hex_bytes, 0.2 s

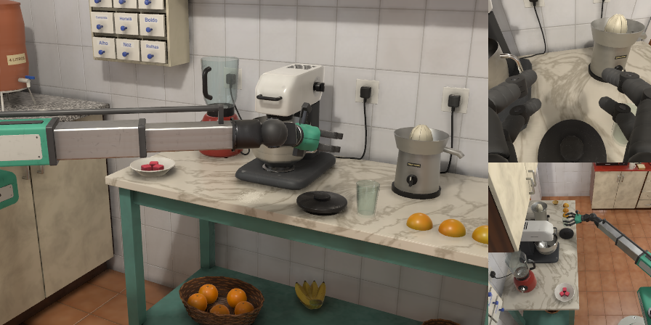R 226 451 1568, 62 28 73, 76 0 -65, 69, tips 19 -42 146, 18 43 147, -18 43 146, -18 -43 146. Camera 658, 0 31 95, 100 0 0

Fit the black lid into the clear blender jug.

70A800843800800800729800800800800800800800800800800800800
